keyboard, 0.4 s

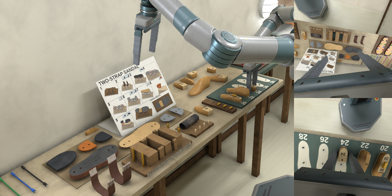R 534 987 1955, 0 100 0, -69 0 -72, 49. L -50 511 1361, -18 98 9, -44 0 -90, 128. Base. Camera 1001, -4 46 89, 100 8 0

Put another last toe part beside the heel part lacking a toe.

R> r8 w1
